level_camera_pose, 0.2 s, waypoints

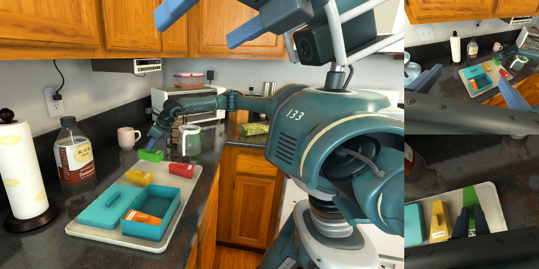R -212 374 879, -50 86 12, 24 0 97, 12. L 3 -30 300, -67 41 61, 71 11 70, 110. Base. Camera 1398, 1 33 94, 100 -2 0
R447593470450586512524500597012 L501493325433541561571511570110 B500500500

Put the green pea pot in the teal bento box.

R448589464450586512524500597009
